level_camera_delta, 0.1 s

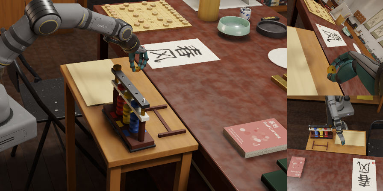R 30 855 1569, 1 100 0, 69 -1 72, 21, tips 12 23 104, 20 57 105, 5 56 105. Base. Camera 944, 3 53 85, 100 -6 0

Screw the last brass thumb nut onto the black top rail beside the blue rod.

R503471440500488501485t501510498i499493499m500496499 B500500500
